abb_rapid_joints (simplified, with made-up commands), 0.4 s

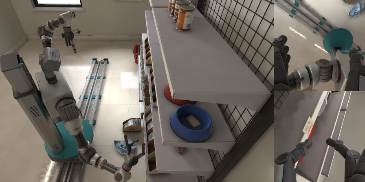R joints -1 14 61 87 -49 78 26, 384 -609 653, 77 30 56, -53 78 32, 29, tips 0 -24 145, 23 103 129, 0 22 146, -23 103 129. L joints 164 56 -116 106 -41 115 -38, 290 300 949, 0 0 -100, 0 -100 0, 126, tips 0 76 145, 23 -74 147, 0 -74 147, -23 -74 147. Torso joints 285. Base. Camera 52 -1088 1633, 40 63 -67, 85 -53 1
T_ROB_R: MoveAbsJ [-1.2,14.1,60.9,87.3,-49.0,77.8,25.7], v10, fine, tool0;
T_ROB_R: g_MoveTo 29.0;
T_ROB_R: Set_thumb [0.0,-24.3,144.9];
T_ROB_R: Set_index [23.0,102.6,129.2];
T_ROB_R: Set_middle [0.0,22.3,146.3];
T_ROB_R: Set_ring [-23.0,102.6,129.2];
T_ROB_L: MoveAbsJ [164.1,56.2,-115.9,106.2,-41.1,115.1,-38.0], v10, fine, tool0;
T_ROB_L: g_MoveTo 126.1;
T_ROB_L: Set_thumb [0.0,75.7,144.9];
T_ROB_L: Set_index [23.0,-74.0,146.6];
T_ROB_L: Set_middle [0.0,-74.0,146.6];
T_ROB_L: Set_ring [-23.0,-74.0,146.6];
Set_torso [284.6];
Set_base [0.0,0.0,0.0];

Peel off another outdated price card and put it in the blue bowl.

T_ROB_R: MoveAbsJ [1.3,15.0,59.7,86.2,-51.4,75.5,26.2], v80, fine, tool0;
T_ROB_R: g_MoveTo 29.1;
T_ROB_R: Set_thumb [0.0,-24.5,144.9];
T_ROB_R: Set_index [23.0,102.7,129.5];
T_ROB_R: Set_middle [0.0,22.4,146.3];
T_ROB_R: Set_ring [-23.0,102.7,129.5];
T_ROB_L: MoveAbsJ [164.1,56.2,-115.9,106.3,-41.2,115.1,-38.0], v10, fine, tool0;
Set_base [0.0,0.1,0.0];
